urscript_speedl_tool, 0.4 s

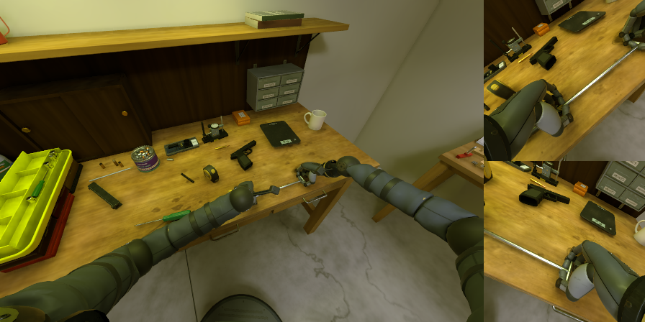R 262 618 467, -24 97 -9, -38 -1 93, 0, tips 21 36 106, 19 55 107, 7 45 63, -10 43 56, -22 42 51. L 46 618 375, 24 97 3, 13 0 -99, 0, tips 24 -42 105, 18 -60 108, 7 -45 63, -10 -43 56, -22 -42 51. Head 3 46. Camera 613, 0 72 69, 100 0 0

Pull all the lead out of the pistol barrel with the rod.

speedl(in_tool([0.014, 0.000, -0.028, 0.00, 0.00, 0.00]), a=5) # right
rq_move(231) # right
set_thumb([-0.001, -0.025, 0.006]) # right
set_index([-0.004, 0.026, 0.003]) # right
set_middle([0.000, -0.001, 0.006]) # right
set_ring([0.000, -0.003, 0.005]) # right
set_little([0.000, 0.000, 0.000]) # right
speedl(in_tool([0.009, -0.002, -0.012, 0.00, 0.00, 0.00]), a=5) # left
rq_move(235) # left
set_thumb([-0.003, 0.034, 0.005]) # left
set_index([-0.002, -0.030, 0.003]) # left
set_middle([0.000, 0.001, 0.006]) # left
set_ring([0.000, 0.003, 0.005]) # left
set_little([0.001, 0.002, 0.002]) # left
set_head([0.00, 0.00])
